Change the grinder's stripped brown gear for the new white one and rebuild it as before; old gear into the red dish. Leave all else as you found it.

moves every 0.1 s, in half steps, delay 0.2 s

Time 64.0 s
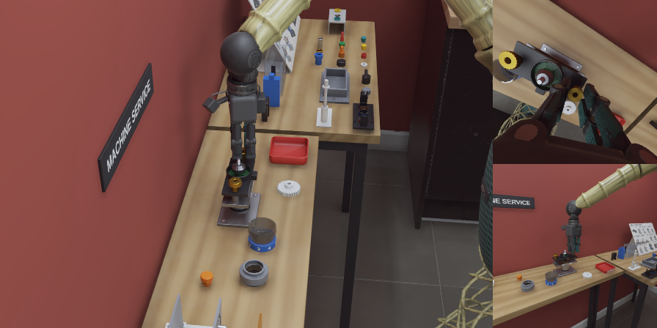C534 R497712588500600501470499595025e580601656

R496504491497384497500
R499504489497386497500e477556546
R499504487497388497500e480556542
R499502487496388499500e483552539
R501502488496390499500e483550533
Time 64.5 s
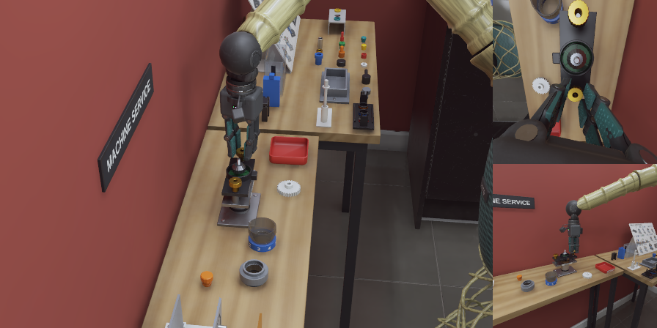C534 R496712589500600501402499518025e575615669

R500502492499390498500e484546529
R500502492499390498500e484546527
R500502492497390497500e487544525
R500500492497390497490e488540522
R500498492499390498500e486540519
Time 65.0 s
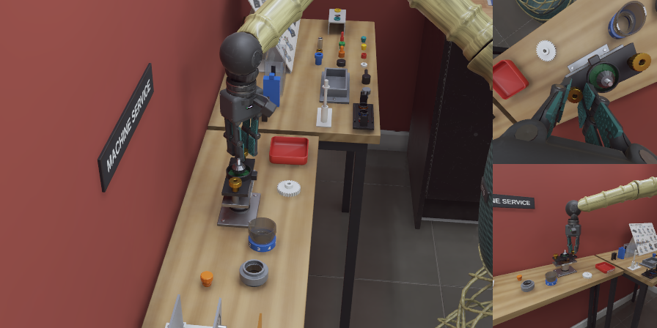C534 R496712588499600501433500426023e572626676

R500498492499390498500e487538517
R501496490499392498500e488536513
R500496492499396498500e491534512
R500498492496426499500
R500498492496468499500
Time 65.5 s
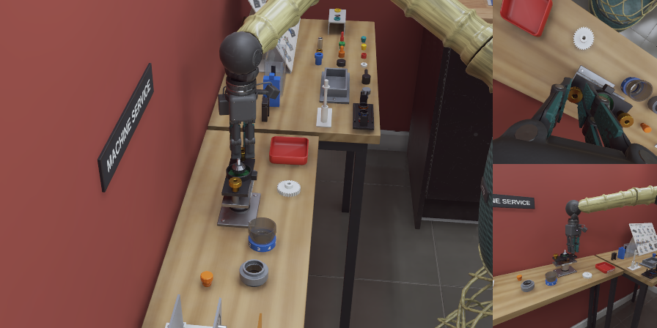C534 R496712588500600501527501404023e569636681

hold
hold
R501480490
R502462492499502502500
R504456495499514502500
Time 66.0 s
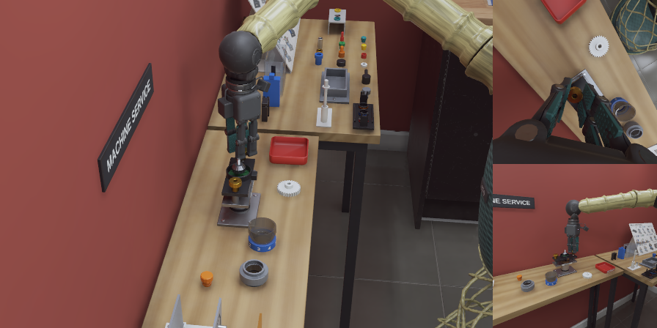C534 R496711588500600501549500413023e569636681

R508466502500532500500
R509480513500558500500e517480507
R513492520500582500500e522480512
R516500523500598500500e526474511
R518506524499604502500e529470508
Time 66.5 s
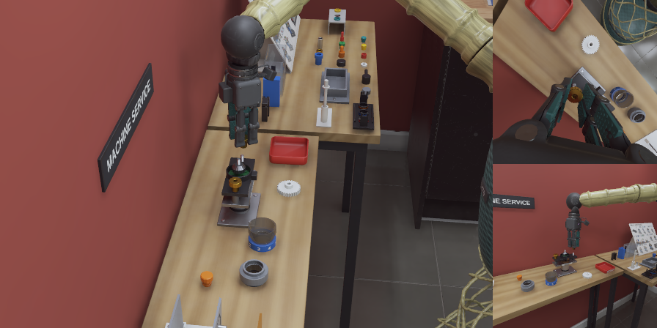C534 R498703590499600500519500402023e574630682

R518514526499606502500e529470508
R517520528500606500500e528472505
R515522527500608500500e524472503
R516526525502608501500e524474503
R518530524502606501500e521474498
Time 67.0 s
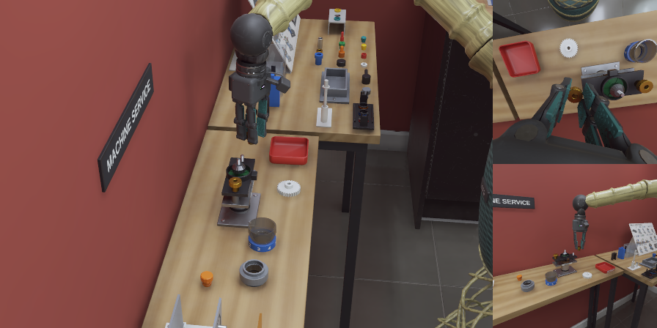C534 R503706597500600500430500429023e581623684

R518536524499606502500e521474498
R516544525499608502500e518474495
R518552526500606500500e513476491
R516564523502600501500e504482485
R515574521502590501500e497488482
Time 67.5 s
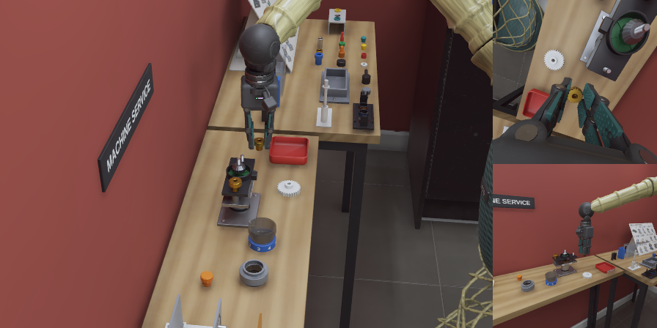C534 R507717603500600500402500521023e586616683

R510574515500566500500e488498484
R506564510499538502500e482506489
R503548503499516502500
R502532501
R501514498
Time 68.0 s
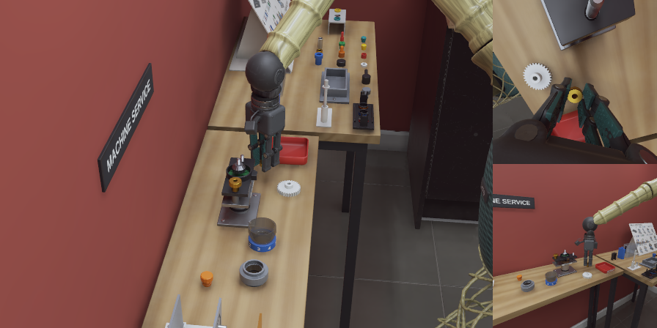C534 R510735607500600500432500573023e583616680

hold
R500506500
hold
R500500500
hold
hold
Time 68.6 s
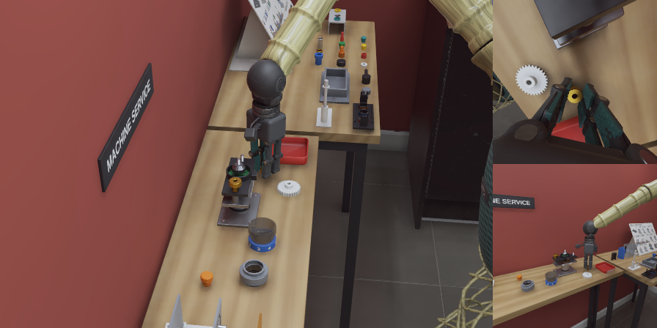C534 R510738607499600499433500574023e583616679

hold
R501500498500500500515
hold
hold
hold
R498498499
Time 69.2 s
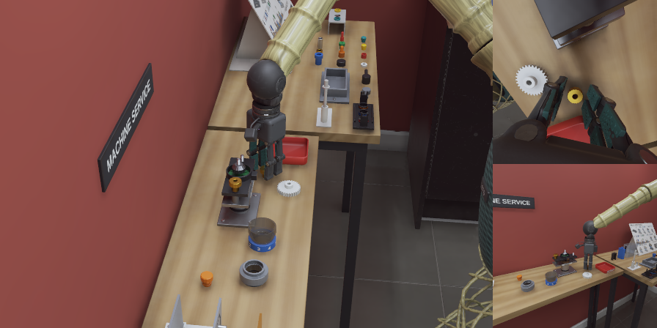C534 R510738607499600499433500574038e583616679

R498484499
R501464498
R500434492502510501500e524472496
R496408484502526501500e529458485
R488398468500554500500e527442462
R484404454500580500500e520430435
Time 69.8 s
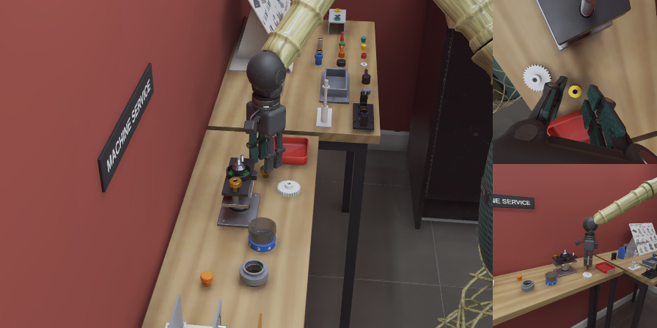C534 R510727606499600500437499577038e587610678

R480420443500596500500e512428412
R480440438500604500500e507432400
R480456438500608500500e505440391
R479468440502608501500e504446387
R477476440501608502500e503452385
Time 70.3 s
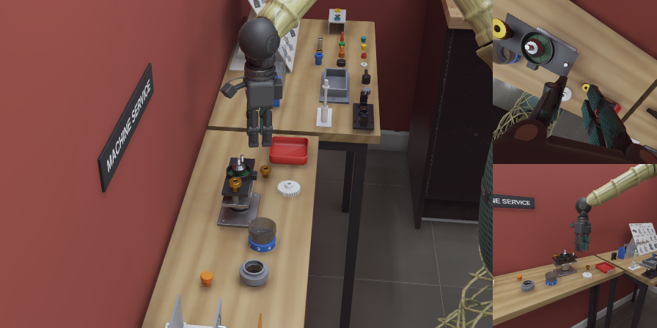C534 R505706593500600500512500599038e590592655

R477482440499608502500e504458381
R479488440499608502500e505466377
R479494440499608502500e505474375
R479502440501608502500e504484372
R477508440501606502500e502492372
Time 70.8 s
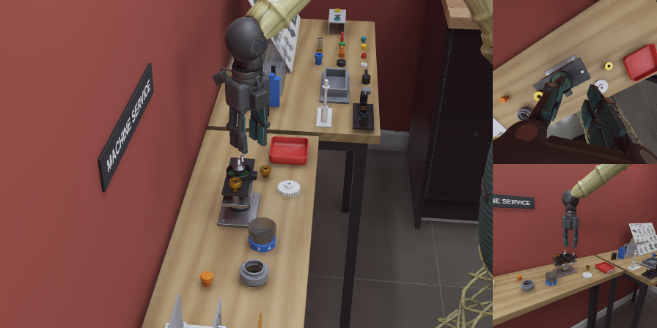C534 R499701576500600500591500542038e591582622

R480516445499596502500e499500382
R482520452499586502500e498506396
R487532465499566502500e493514421
R492540477499542502500e488516447
R497540489499522502500e487514472
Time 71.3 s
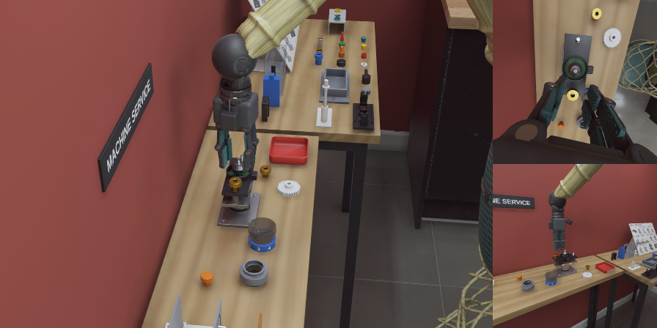C534 R493704562500600500590500456038e589583592

R499532496
R502520501500500500500
R502506501500498500481
hold
hold
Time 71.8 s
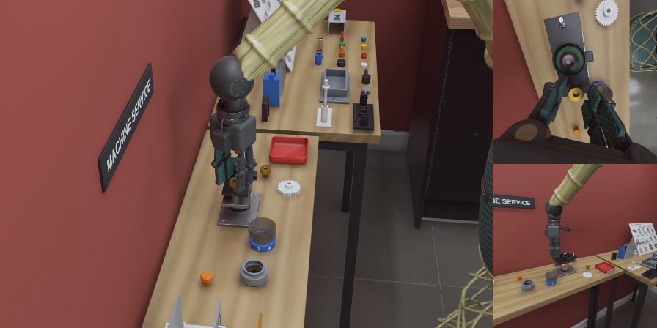C534 R492713560500600500582500443038e587585588

hold
hold
R498498501500500500495
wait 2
R498498499500450500500
R498500499500400500500e474508580
R498500499499380498500
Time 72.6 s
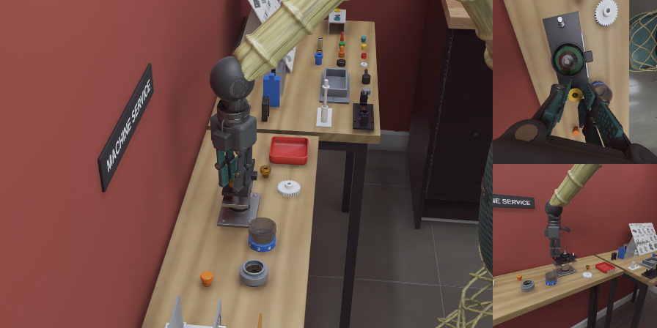C534 R493713559500600500589500455024e586585591

R498500499499378498500e463522604
R498500499499378498500
R496500499499378498500e463534598
R497500497499378498500
R497500497499378498500e463544589
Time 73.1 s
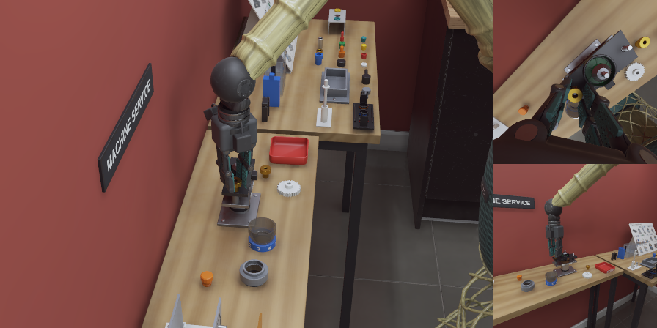C534 R493712560500600501580500560024e578591615

R497500497499378498500
R497500497497378497500
R497500495497378497500e467556574
R497500495496378499500
R497500495496380499500e470556562
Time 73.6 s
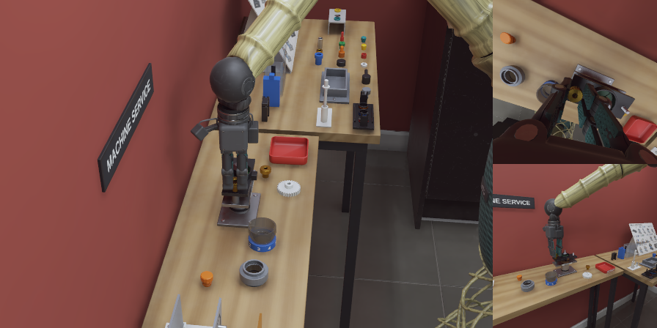C534 R493712560500600501481499598024e569603636

R498500493498382499500
R498500493498384499500e473556546
R498500493499384498500
R498500493497386497500e475554539
R498500493497388497500
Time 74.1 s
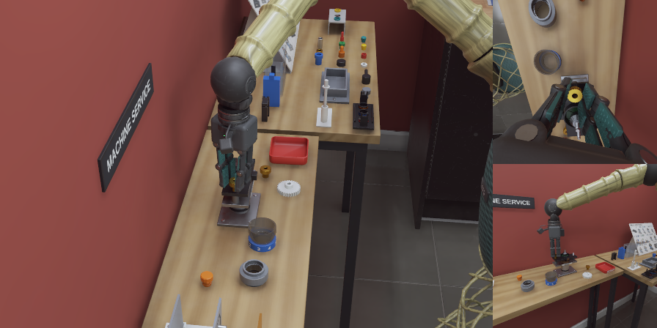C534 R493712560500600501404499529023e563616649

R498500493496388499500e481550532
R498500491498388499500
R498500491498388499500e481548524
R498500491499390498500e481548524
R498500491497390497500e484546521
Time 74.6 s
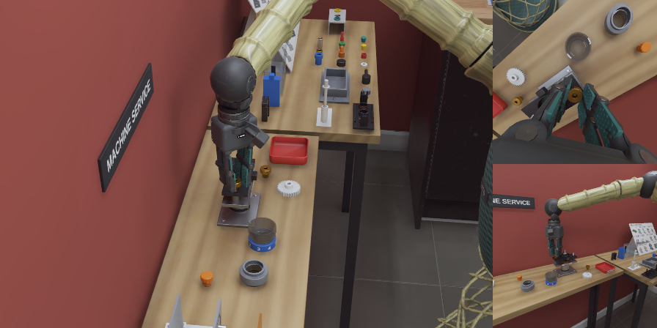C534 R493712561499600501426501433023e558628656

R498500491497388497500e485542517
R498500491498396499500e488538515
R498500491498434499500
R498500491498482499510
R498500491498540501509
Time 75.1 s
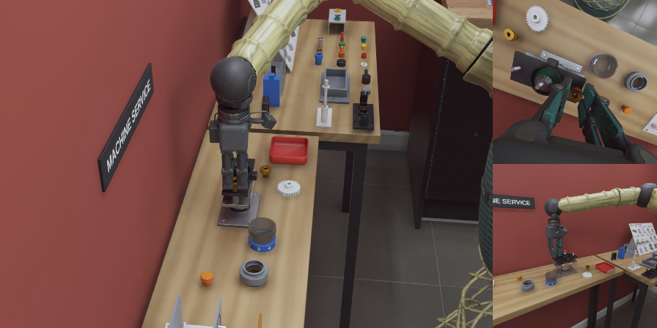C534 R493712561500600501504501400023e555637660

R498500493497584503500e508476492
R501498498498604501500
R501500498498610501500e512464485
R501500498499610502500e513462483
R502498499499610502500
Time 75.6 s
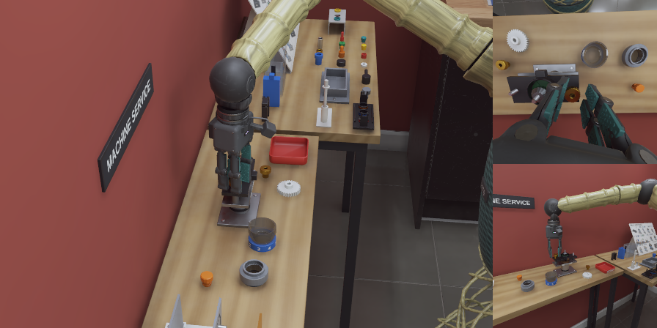C534 R492712560500600500438500421033e557630657

R501498498499610502500e515460475
R501498498500610500500
R499500502500610500500e518458474
R499498502501610502500e519456470
R502500501501612502500
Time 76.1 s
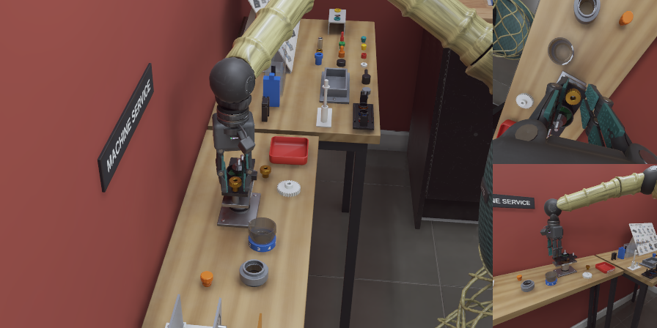C534 R492712559500600500401500512033e562619651

R500500500499614502500e521452460
R500498500499616502500
R499498502500618500500e524450451
R502498501500618500500e527452447
R500500500501620502500e529452441
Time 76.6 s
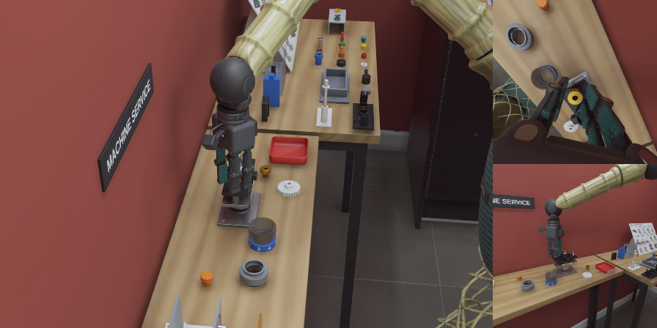C534 R492712560500600500463500593033e568606639

R500500500501620502500
R500498500499620502500e532454428
R500498500499620502500
R501500502502620501500e532462420
R502500501502620501500
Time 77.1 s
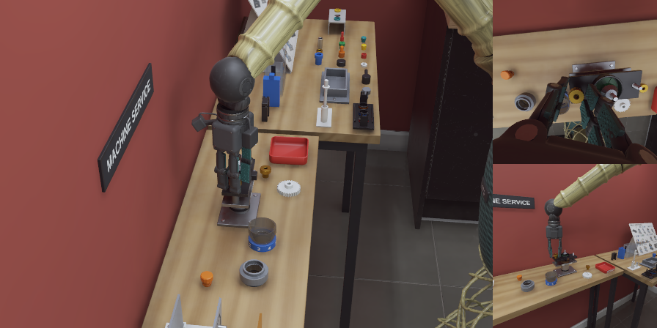C534 R492713559500600500568501574033e576593621

R500500500499620502500e532470413
R500498500499610502500
R500498500501570502500
R500500500502518501487e505498489
R500500500500454500500
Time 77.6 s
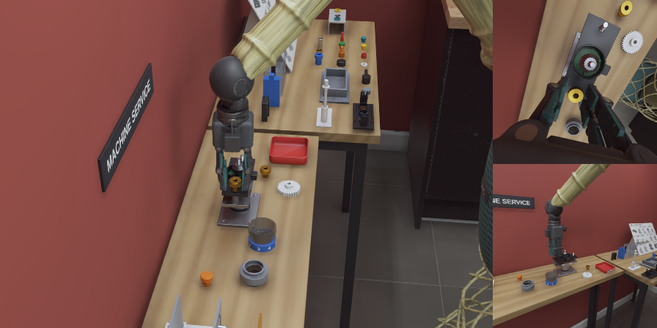C534 R492713559500600500599500486033e583586599

R499500502499404498500
R498500499499382498500e465528590
R499500498501376498500e464534594
R497500497498376499495
R497500497499378498500e464546586
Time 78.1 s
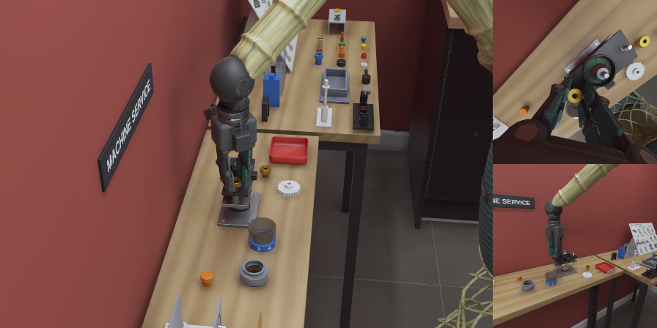C534 R493712560500600501580500560024e577591617

R497500495499378498500
R497500495499376498500e466552578
R497500495496376499500
R497500495496378499500e469556568
R497500495498380499500
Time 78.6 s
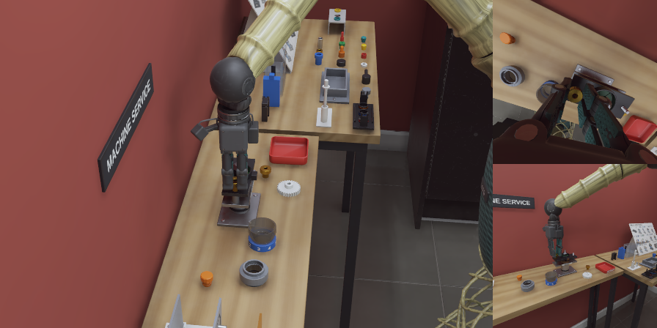C534 R493712560500600501481499598024e569603637

R498500493499382498500e471556552
R498500493499384498500
R498500493497384497500e476556543
R498500493497384497500
R498500493497386497500e478552533
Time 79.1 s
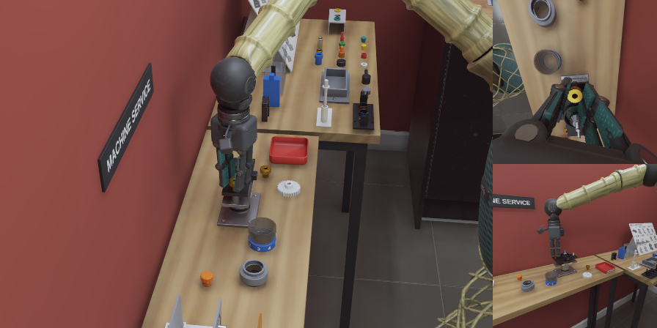C534 R493712560500600501405499530023e563617649

R498500493496388499500
R498500491496388499500e481550530
R498500491498388499500e480550526
R498500491498388499500e483546522
R498500491499390498500e485542519
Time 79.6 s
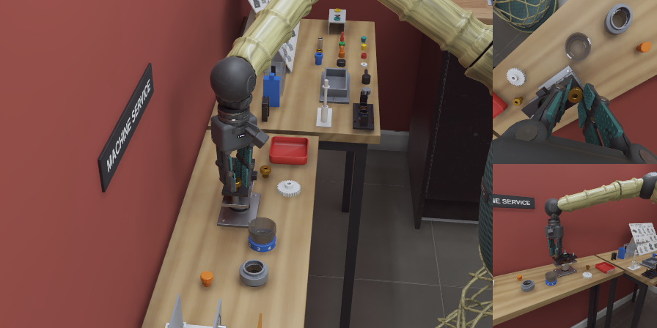C534 R493712561500600501425501433023e558629657

R498500491499390498500e486542515
R498500491497396497500e488538513
R498500491496432499500e492526508
Re495512505
R498500491498494501500
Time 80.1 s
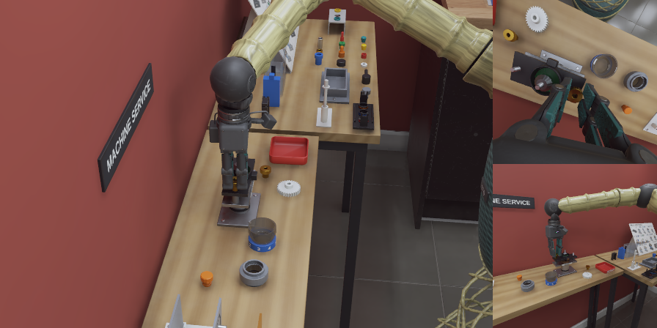C534 R493712561500600501504501400023e555637660

hold
R501500498500500500500
hold
hold
hold
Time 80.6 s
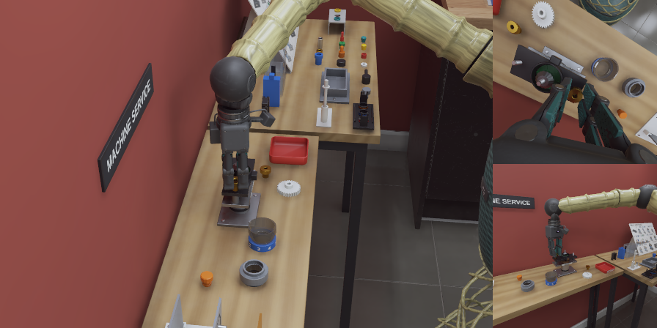C534 R493712561500600501505501400023e555637661

R501500498
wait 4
R499500496498542501510
R498500493497584503500e507476489
R498500493499604502500
R499500498499608502500e511464482
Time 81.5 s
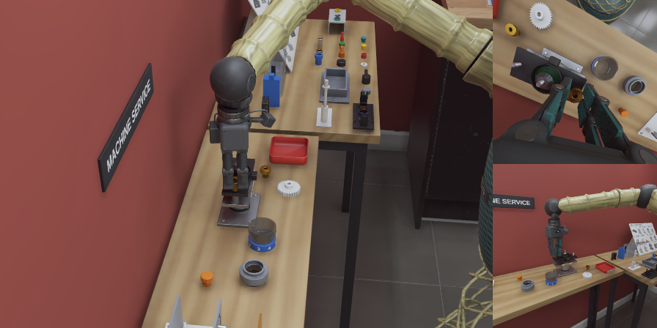C534 R493712560500600500485500401032e556635660

R502498501499610502500
R502498501499608502500e514462481
R500500500500608500500
R500500500500610500500e515460475
R500498500501610502500
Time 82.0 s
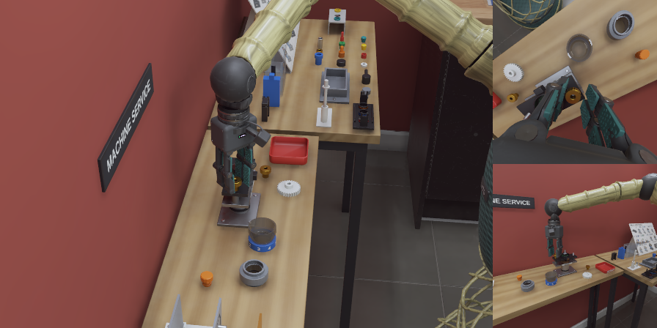C534 R493712560499600500409499460034e559624654

R500498500501608502500e518456472
R500500500499608502500
R499500502499612502500e520456466
R502500501500614500500
R501498498499614502500e525452455
